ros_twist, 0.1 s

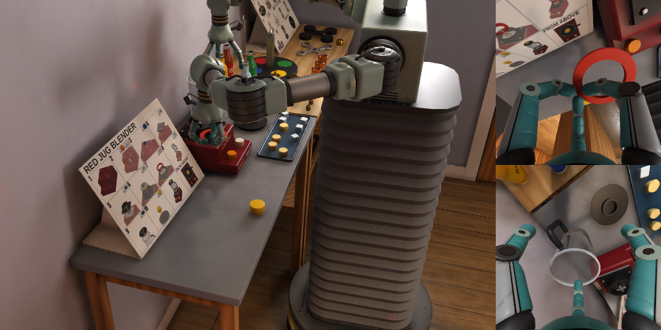R 605 -259 230, 0 0 -100, -42 91 0, 138, tips 0 -77 147, 67 39 147, -67 39 147. L 508 214 183, 0 1 -100, 0 -100 -1, 12, tips 0 16 133, 11 -7 132, -11 -7 132. Base. Camera 57 1598 1084, 19 -81 -56, -97 -23 0

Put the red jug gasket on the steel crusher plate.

right_twist: {linear: {x: 0.000, y: -0.003, z: -0.001}, angular: {x: 0.00, y: 0.00, z: 0.00}}
right_gripper: {position: 0.138}
right_thumb: {thumb_x: 0.000, thumb_y: 0.000, thumb_z: 0.000}
right_index: {index_x: 0.000, index_y: 0.000, index_z: 0.000}
right_middle: {middle_x: 0.000, middle_y: 0.000, middle_z: 0.000}
left_twist: {linear: {x: 0.104, y: -0.165, z: 0.032}, angular: {x: 0.00, y: 0.00, z: 0.00}}
left_gripper: {position: 0.000}
left_thumb: {thumb_x: 0.000, thumb_y: 0.000, thumb_z: 0.000}
left_index: {index_x: 0.000, index_y: 0.000, index_z: 0.000}
left_middle: {middle_x: 0.000, middle_y: 0.000, middle_z: 0.000}
cmd_vel: {linear: {x: 0.000, y: 0.000}, angular: {z: 0.00}}
